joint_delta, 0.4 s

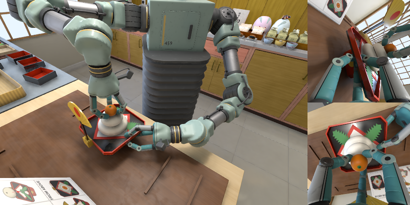R joints 110 56 -113 117 127 -95 82, 424 -284 155, -1 2 -100, 100 8 -1, 33, tips 0 -24 144, 28 2 143, -8 19 142. L joints 51 7 -73 71 -58 41 -98, 473 -223 76, -8 -99 -13, -2 -13 99, 1, tips 0 9 144, 8 -6 147, -1 -6 146. Torso joints 347. Base. Camera 816 -183 515, -77 10 -63, 8 100 5

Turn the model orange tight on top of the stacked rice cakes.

R493498490501479516546485t500533482i453488472m525472475 L501497500496500503498537t500474482i465522465m531523466 T499 B500500500
